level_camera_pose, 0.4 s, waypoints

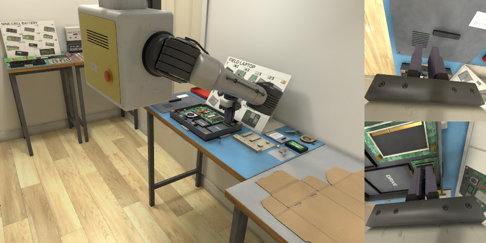R 245 577 1241, 1 100 -1, 83 0 55, 6. L -77 499 1507, 0 100 0, 83 0 55, 15. Base. Camera 624, 1 44 90, 100 -3 0
R561644560501600499583500555006 L481625627500600500583500555015 B500500500

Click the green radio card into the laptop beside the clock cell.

R561647560501600499583500555008
